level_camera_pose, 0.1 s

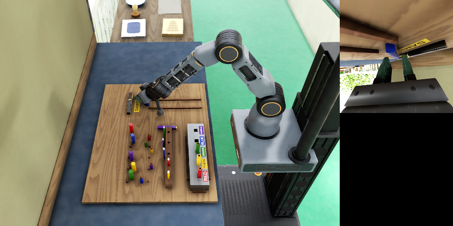R -145 1040 1079, -54 71 46, -65 0 -76, 27. Base. Camera 1088, -1 73 68, 100 1 0
R464760520446571546435500424027 B500500500

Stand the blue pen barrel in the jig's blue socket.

R464763519
